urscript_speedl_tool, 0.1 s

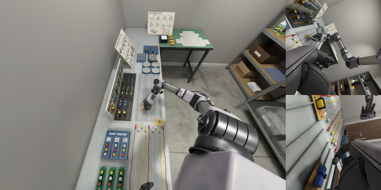R 18 765 387, -64 77 -4, -6 -10 -99, 33, tips 15 13 112, 24 80 113, 5 44 75, -11 40 66, -27 38 59. L 51 570 -166, 92 -22 32, 28 -19 -94, 96, tips 15 12 123, 26 -105 124, 5 -106 125, -16 -106 122, -40 -102 103. Base. Head -57 57. Camera 805, 0 84 54, 100 0 0

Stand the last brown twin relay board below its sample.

speedl(in_tool([0.036, 0.002, 0.049, 0.00, 0.00, 0.00]), a=5) # right
rq_move(165) # right
set_thumb([0.000, 0.000, 0.000]) # right
set_index([0.000, 0.000, 0.000]) # right
set_middle([0.000, 0.000, 0.000]) # right
set_ring([0.000, 0.000, 0.000]) # right
set_little([0.000, 0.000, 0.000]) # right
speedl(in_tool([0.000, 0.000, 0.000, 0.00, 0.00, 0.00]), a=5) # left
rq_move(0) # left
set_thumb([0.000, 0.000, 0.000]) # left
set_index([0.000, 0.000, 0.000]) # left
set_middle([0.000, 0.000, 0.000]) # left
set_ring([0.000, 0.000, 0.000]) # left
set_little([0.000, 0.000, 0.000]) # left
set_base([0.000, 0.000, 0.00])
set_head([0.00, 0.00])
